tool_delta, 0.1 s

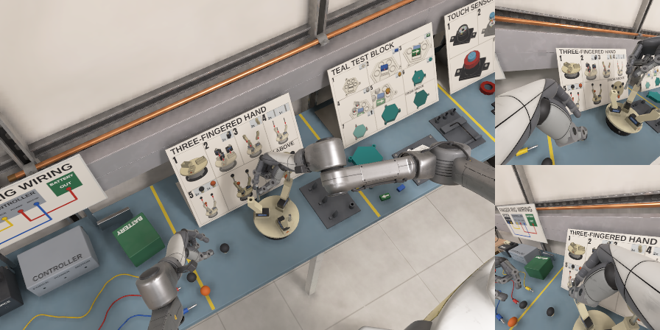R -27 1150 628, -49 76 -42, -65 0 76, 0, tips 17 41 134, 17 60 135, 7 49 68, -12 46 60. L -172 1211 483, 60 77 24, 37 0 -93, 10, tips 15 -32 134, 16 -70 136, 7 -46 80, -11 -43 71. Camera 1407, -4 85 52, 100 5 0

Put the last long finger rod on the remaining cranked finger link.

R503522510503501496500t501512496i502489496m500500500r500500500 L501500500500500500501t500500500i500500500m500500500r500500500
